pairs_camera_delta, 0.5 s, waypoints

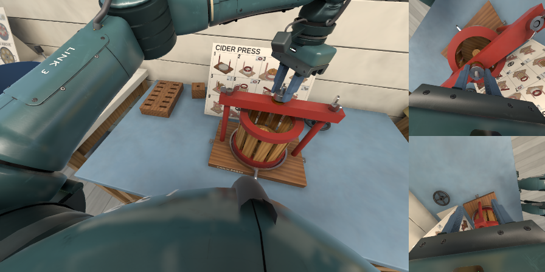R 447 -66 290, -1 63 77, -42 70 -58, 64. L 201 -113 389, 0 63 77, -36 -72 59, 33. Base. Head 14 51. Camera 1219, 0 -63 -77

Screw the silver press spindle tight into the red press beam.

R: position x=+0 y=+0 z=+1 | L: position x=+1 y=-1 z=+1 rotation rx=+0.7 ry=-2.4 rz=-2.8 grip=+10 | base forward=+0 left=+0 turn_left=+0.0 | head pan=-0.1 tilt=+0.0
